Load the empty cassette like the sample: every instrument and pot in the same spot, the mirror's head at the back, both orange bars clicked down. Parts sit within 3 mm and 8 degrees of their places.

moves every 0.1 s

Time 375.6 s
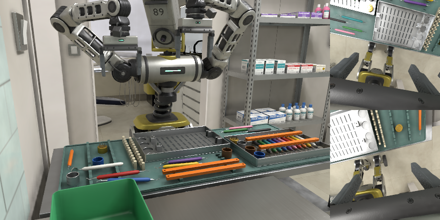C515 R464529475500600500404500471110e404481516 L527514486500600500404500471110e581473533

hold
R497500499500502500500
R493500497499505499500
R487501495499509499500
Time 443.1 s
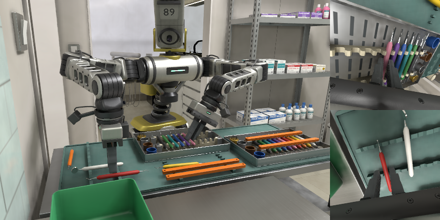C515 R467580403500600500471500596020e428520464 L523584463452586485418450474009e598531523

R500506500 L501500500500500500510
R499512500
R497513499
R497509499500499500500
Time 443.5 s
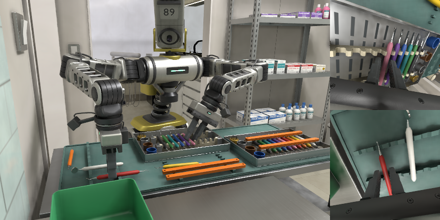C515 R466585403500600500471500596020e428521463 L523584463452586485418450474019e599531523

hold
R500501500
hold
hold
R500500500500500500480
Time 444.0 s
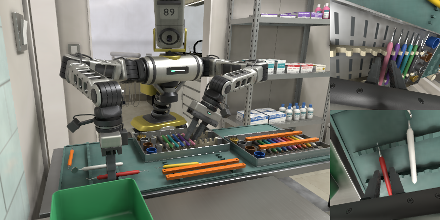C515 R466585403500600500471500596020e428522463 L523584463452586485418450474019e599531523

hold
hold
hold
R501497501 L501498501
R502490503500498500500 L502494503500500499500
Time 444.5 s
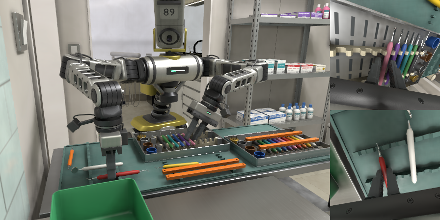C515 R466585403500600500471500596009e428522463 L523584463452586485418450474019e599531523

R510481510500492502500 L510487510501500497500e508484507
R522475521499484505500 L522479522502500495500
R533477531499477508500e507484500 L533474534503500493500
R540486539499471510500e513483498 L541471542503500491500
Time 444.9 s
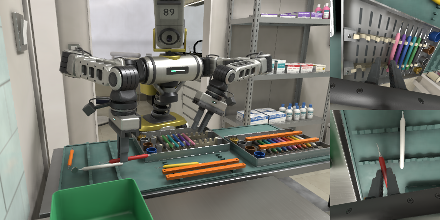C515 R473577409495600498455499589009e428517464 L530577469457589486415455473019e606522530

R543494542500468512500 L545472546504501489500
R543498543502468512500 L546475547504501489500
R544499543504469512500 L546481547504500489500
R544500543505469512500 L546489547504500489500e521486543
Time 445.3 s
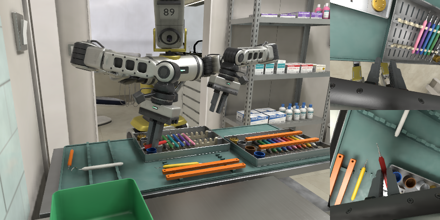C515 R494574429477597493417485553009e440511461 L552565491473596491409472471019e618513547

R544500543506469513500 L546496548505500489500
R544499543507469513500 L547499548505500489500
R544499543508470513500e559492502 L547501546504500489500
R544499543509471514500 L545501545504500489500
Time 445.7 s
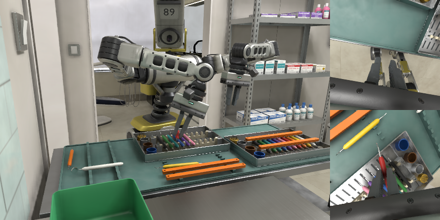C515 R514574448463592488407463508009e464508459 L572564512489599496405488470019e626512568

R539504538509474513500 L537501539504500491500e507503540
R531513530508480510500 L526501527503500493500
R520520519505487506500 L515500515502501496500
R509521508502494502500
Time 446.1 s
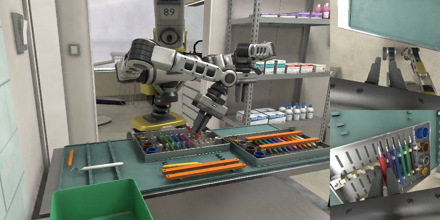C515 R528579462452587485417450475009e485511462 L584564524499600499405499470019e629513581

R502518502 L501500501501500499500
R500512500
R500507499500500500500
hold
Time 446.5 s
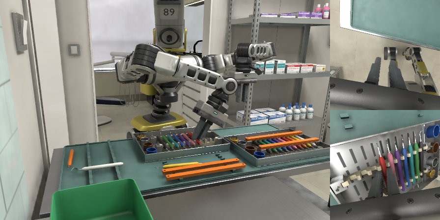C515 R528584462452587485417450474009e486514462 L584564524500600500405500470019e629513581

hold
R500500500500500500510
hold
hold
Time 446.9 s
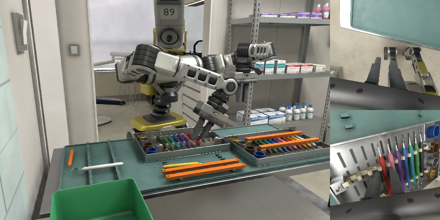C515 R528584462452586485418450474019e486514462 L584564524500600500405500470019e629513581

hold
R500499500
R500493500
R499487499
R494482498500500499500
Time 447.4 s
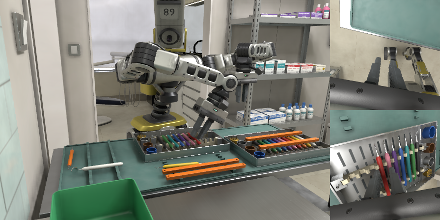C515 R528581462452587485418450474019e486513462 L584564524500600500405500470019e629513581

R487481497501500498500
R470487492501501497500
R454496487501501496500
R443500484502501494500e433496493
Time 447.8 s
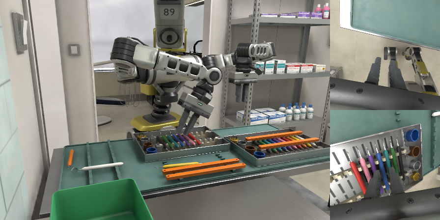C515 R512576458457589486415455474019e470509459 L584564524500600500405500470019e629513581

R440501483502501494500e426499499
R439501483502501494500e425505506
R438501483502501494500
R438500483502501494500
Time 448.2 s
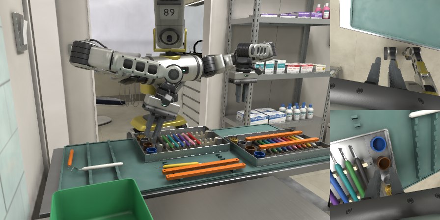C515 R485576451467594489410465474019e437511462 L584564524500600500405500470019e629514581

R438500483502501494500
R438500482502501494500
R438501482502501494500
R438501482502501494500
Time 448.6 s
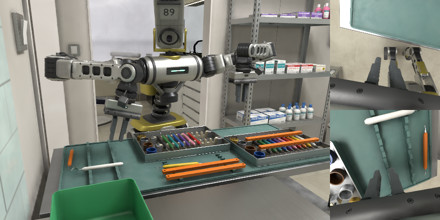C515 R458577443477597493407476474019e409523477 L584564524500600500405500470019e629513581

R438501482502501495500
R439506482502501495500
R442512483502501495500
R455514487501501496500
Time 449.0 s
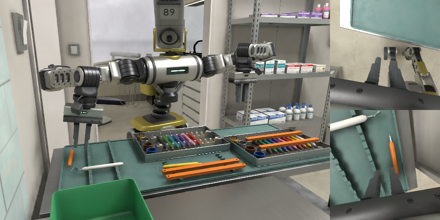C515 R433580437486599496405485474019e396535492 L584564524500600500405500470019e629513581

R470513492501501498500
R486507495
R496502498
hold
hold
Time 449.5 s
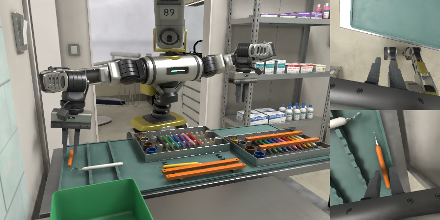C515 R428583435487599497404486475019e394537496 L584564524500600500405500470019e629513581

R500506500e501503500
R500512500e500505501
R500512499
R501509500
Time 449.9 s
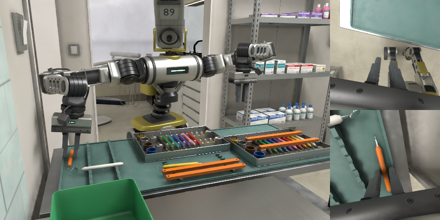C515 R428586435486599497404486475019e394539496 L584564524500600500405500470019e629513581

R501505500
hold
hold
hold
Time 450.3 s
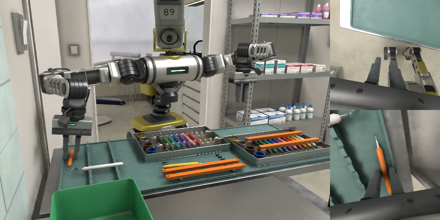C515 R428588435486599497404486475019e394538496 L584564524500600500405500470019e629513581

R500500500500500500481
hold
hold
hold
R503496501
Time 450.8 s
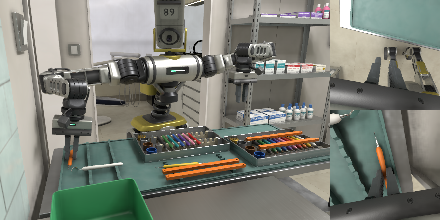C515 R428588435486599497404486475009e394538496 L584564524500600500405500470019e629513581

R507490503
R520481507499500502500
R537473512499500504500
R550474516498499505500
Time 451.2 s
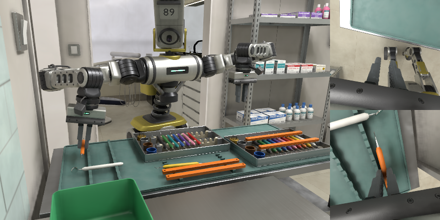C515 R440579439482598495405482475009e396535492 L584564524500600500405500470019e629513581

R557484519498499506500
R559493520499499506500e531467464
R560498520499499505500
R560499519498499505500
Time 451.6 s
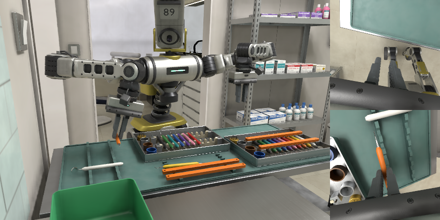C515 R462576446474596492407473474009e409521476 L584564524500600500405500470019e629513581

R560500520498499505500
R561500520499499506500
R561500520499500506500e571478474
R561500519499500505500e574480483
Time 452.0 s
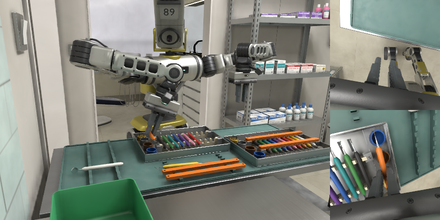C515 R492575456464593489411462474009e437510462 L584564524500600500405500470019e629513581

R561499519498499505500
R561500520498499505500
R561500520498499505500
R556503518499499505500
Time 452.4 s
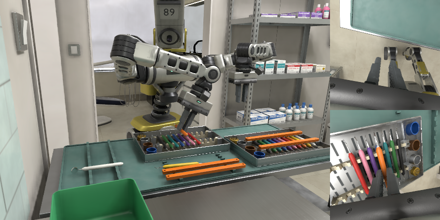C515 R518575464456589486415454474009e470507460 L584564524500600500405500470019e629513581

R549508516499499505500
R536514511e544509512
R519519505499500501500
R506517501
